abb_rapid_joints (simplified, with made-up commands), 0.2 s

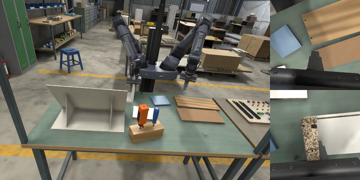R joints 15 42 17 114 -56 39 -134, 418 -205 71, 0 0 -100, -1 -100 0, 16. L joints -7 36 0 98 -26 51 -2, 482 175 164, 0 0 -100, 43 90 0, 0. Torso joints 589. Base. Camera 1476 -290 682, -87 8 -49, 4 99 11
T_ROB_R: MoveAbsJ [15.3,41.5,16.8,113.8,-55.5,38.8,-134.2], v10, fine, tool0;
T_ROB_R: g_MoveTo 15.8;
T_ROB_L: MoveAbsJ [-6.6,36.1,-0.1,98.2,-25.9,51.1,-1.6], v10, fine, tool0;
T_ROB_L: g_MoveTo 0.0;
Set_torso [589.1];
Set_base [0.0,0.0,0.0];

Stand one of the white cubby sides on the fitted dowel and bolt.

T_ROB_R: MoveAbsJ [15.8,41.0,17.2,115.2,-55.9,38.8,-136.0], v50, fine, tool0;
T_ROB_R: g_MoveTo 0.0;
T_ROB_L: MoveAbsJ [-6.7,36.1,-0.1,98.2,-25.9,51.1,-1.6], v10, fine, tool0;
